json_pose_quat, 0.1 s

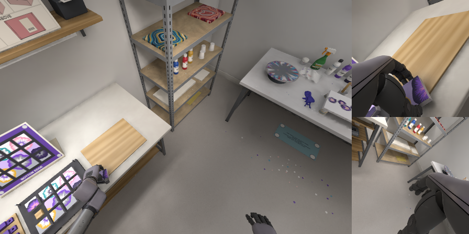R 213 -319 182, 0 -16 -99, 98 18 -3, 96, tips 15 -12 123, 26 105 124, 5 106 125, -16 106 122, -40 102 103. L 306 472 44, 0 0 -100, -78 -63 0, 49, tips 14 -15 124, 23 -79 125, 5 -79 125, -11 -40 61, -27 -38 56. Base. Camera 228 14 956, 52 11 -85, 21 -98 0
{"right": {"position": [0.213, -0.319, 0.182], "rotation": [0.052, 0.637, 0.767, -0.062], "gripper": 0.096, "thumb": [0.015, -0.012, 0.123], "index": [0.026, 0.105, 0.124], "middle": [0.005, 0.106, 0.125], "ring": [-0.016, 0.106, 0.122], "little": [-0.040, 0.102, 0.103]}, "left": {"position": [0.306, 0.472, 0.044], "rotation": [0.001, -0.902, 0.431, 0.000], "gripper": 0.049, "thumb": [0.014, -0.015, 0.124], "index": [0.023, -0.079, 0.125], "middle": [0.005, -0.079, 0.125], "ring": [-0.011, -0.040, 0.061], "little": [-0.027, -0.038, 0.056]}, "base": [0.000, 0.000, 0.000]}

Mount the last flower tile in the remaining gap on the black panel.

{"left": {"position": [0.294, 0.484, 0.073], "rotation": [0.002, -0.920, 0.391, 0.001], "gripper": 0.034, "thumb": [0.016, -0.032, 0.122], "index": [0.022, -0.069, 0.124], "middle": [0.005, -0.070, 0.123], "ring": [-0.011, -0.040, 0.060], "little": [-0.027, -0.038, 0.054]}}
